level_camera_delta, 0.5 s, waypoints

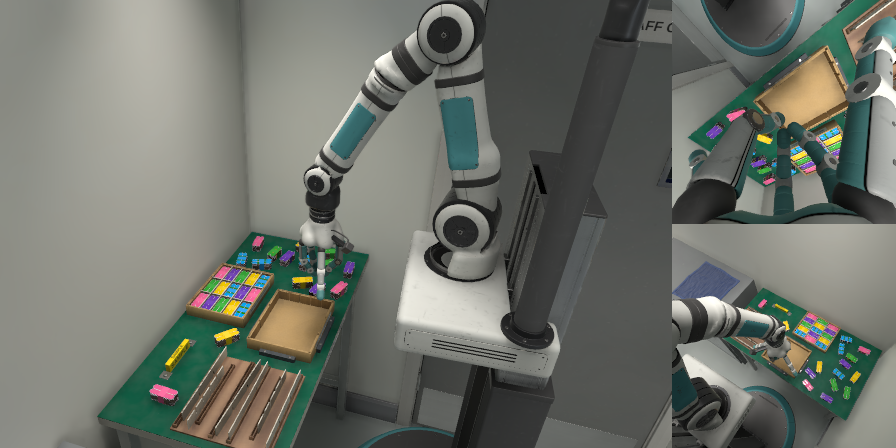R -6 731 1014, 0 100 0, -96 0 28, 8, tips 0 -12 147, 110 -36 132, 7 10 147, -7 10 147, -110 -36 132. Base. Camera 917, 2 51 86, 100 -4 0

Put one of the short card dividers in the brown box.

R500554501500500500499t500499500i504498495m500500500r500500500l496498495 B500500500
